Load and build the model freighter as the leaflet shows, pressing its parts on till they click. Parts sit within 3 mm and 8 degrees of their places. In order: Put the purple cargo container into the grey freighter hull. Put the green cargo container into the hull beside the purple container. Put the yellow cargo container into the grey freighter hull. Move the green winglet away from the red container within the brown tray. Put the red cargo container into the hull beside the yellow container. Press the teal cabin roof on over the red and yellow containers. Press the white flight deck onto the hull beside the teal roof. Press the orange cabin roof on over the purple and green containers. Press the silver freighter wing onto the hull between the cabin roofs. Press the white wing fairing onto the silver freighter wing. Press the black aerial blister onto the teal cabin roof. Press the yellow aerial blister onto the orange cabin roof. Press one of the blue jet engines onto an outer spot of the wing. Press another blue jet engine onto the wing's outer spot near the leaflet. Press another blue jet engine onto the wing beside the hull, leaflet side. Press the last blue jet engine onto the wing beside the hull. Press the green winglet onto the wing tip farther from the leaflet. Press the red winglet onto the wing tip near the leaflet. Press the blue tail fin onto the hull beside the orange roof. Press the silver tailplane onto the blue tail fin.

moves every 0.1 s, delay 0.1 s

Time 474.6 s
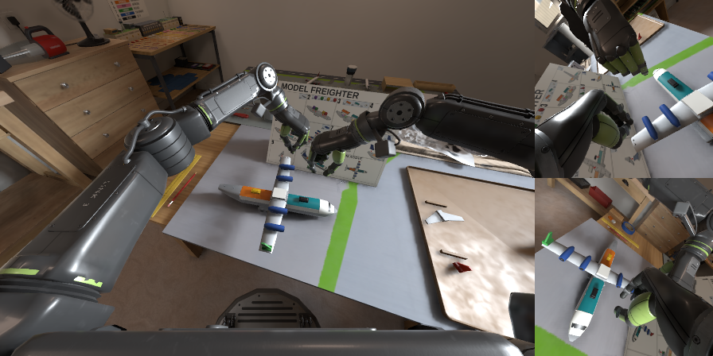C550 R536590335500600500407500536008t515530624i515563625m506544574r490540566l479539560e618541285 L521594362500600500403500524000t514462621i524452625m504452624r490457555l478458550e450552313 E500549

Lt500498499i499501499m500501499r500501504l501502503 B492533436
Lt502483494i497509496m500508495l501501503 B492533436
Lt504472487i496514493m499514491r500501501 B492530441
Lr500500499l500499499 B494524452
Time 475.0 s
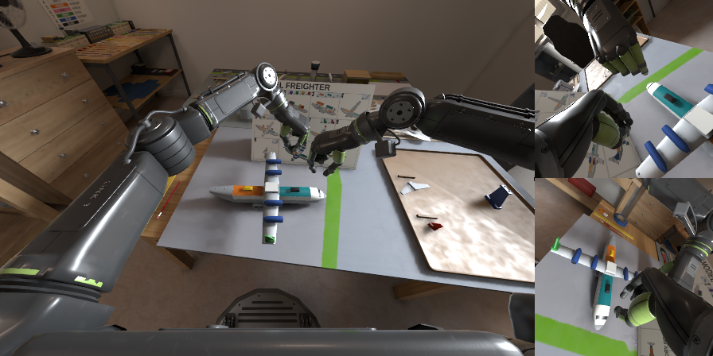C549 R537589335500600500407500536008t515530624i515563625m506544574r490540566l479539560e619541286 L521594363500600500403500524000t514459620i523453624m505453623r490458559l479459553e452553314 E500549

Lt503485494i500509496m499508496r500499497l500499498 B496517466
Lt502493497i505505498m498503498 B498508483
Lt500502500i504500500m497500500r499499498l500499498
Lt499509502i501497502m498496502r499499498
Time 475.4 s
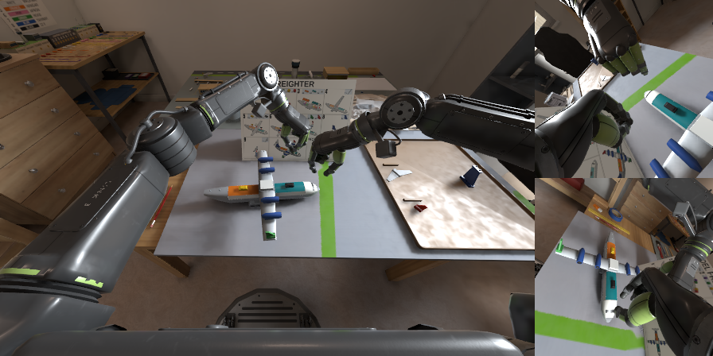C549 R537589335500600500407500536008t515530624i515563625m506544574r490540566l479539560e620541282 L522594363500600500403500524000t515458620i524452624m506453623r490457556l478458551e453552314 E500549

Lr499500500l500500501
Lt500505501i500499500m501498501r500501503l501501503
Lt501487496i498508497m500507496l501502503
Lt503474489i496513493m499513492
